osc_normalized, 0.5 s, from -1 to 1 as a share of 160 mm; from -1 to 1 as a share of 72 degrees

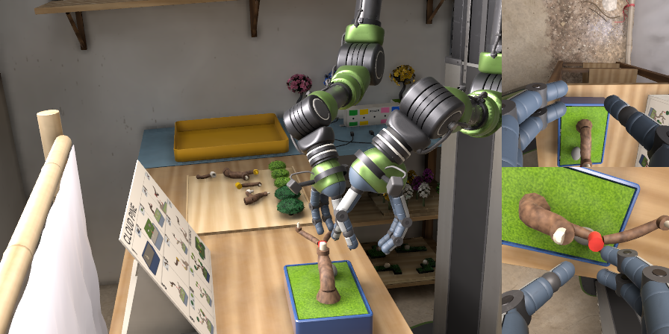R 460 137 167, -5 -1 -100, -4 -100 1, 23, tips 0 -19 145, 12 24 151, -12 18 147. L 536 379 266, 17 5 -98, 91 -39 14, 36, tips 0 27 145, 12 -25 146, -12 -26 146. Base. Camera 1070 1117 734, -38 -86 -34, -90 43 -6

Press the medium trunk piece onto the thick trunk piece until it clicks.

[-0.003, -0.002, 0.002, 0.000, 0.000, 0.000, 0.68, 0.000, 0.000, 0.000, 0.000, -0.026, -0.018, 0.000, 0.000, 0.000, -0.003, 0.000, 0.001, 0.000, 0.000, 0.000, 0.42, 0.000, 0.000, 0.000, 0.000, 0.000, 0.000, 0.000, 0.000, 0.000, 0.000, 0.000, 0.000]
